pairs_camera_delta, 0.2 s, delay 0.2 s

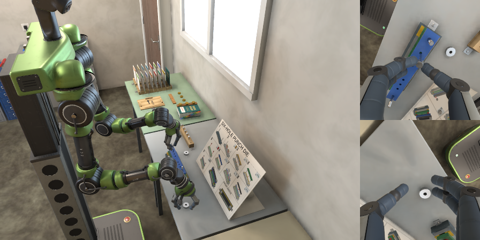R 25 394 1256, 2 82 57, -97 -11 20, 38, tips 0 -28 145, 12 27 146, -12 27 146. L -35 137 1522, 2 82 57, 71 -42 56, 14, tips 0 10 145, 12 -12 145, -12 -29 147. Base. Camera 1935, -2 -82 -57

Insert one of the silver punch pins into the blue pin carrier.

R: position x=+0 y=+0 z=+0 grip=+1 thumb thumb_x=+0 thumb_y=+0 thumb_z=+0 index index_x=+0 index_y=+0 index_z=+0 middle middle_x=+0 middle_y=+0 middle_z=+0 | L: position x=-1 y=+3 z=+4 rotation rx=+0.9 ry=-1.5 rz=+2.0 grip=-14 thumb thumb_x=+0 thumb_y=-3 thumb_z=-1 index index_x=+0 index_y=+3 index_z=-1 middle middle_x=+0 middle_y=+0 middle_z=+0 | base forward=+0 left=+0 turn_left=+0.0
